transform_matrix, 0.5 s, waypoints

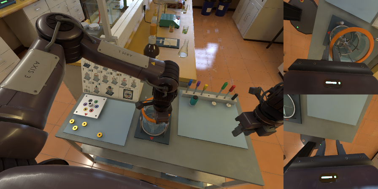R 431 -280 271, 0 0 -100, 36 -93 0, 34. L 429 34 198, 0 0 -100, 94 35 0, 10. Base. Camera 129 20 750, 60 19 -78, 29 -96 0
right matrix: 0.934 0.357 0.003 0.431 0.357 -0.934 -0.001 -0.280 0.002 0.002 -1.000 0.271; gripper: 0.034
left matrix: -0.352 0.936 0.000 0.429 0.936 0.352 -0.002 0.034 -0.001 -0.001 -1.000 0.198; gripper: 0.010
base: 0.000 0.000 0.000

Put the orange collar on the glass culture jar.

right matrix: 0.934 0.357 0.003 0.431 0.357 -0.934 -0.002 -0.280 0.002 0.003 -1.000 0.271
left matrix: -0.353 0.936 0.002 0.430 0.936 0.353 -0.003 0.034 -0.003 0.001 -1.000 0.189; gripper: 0.000
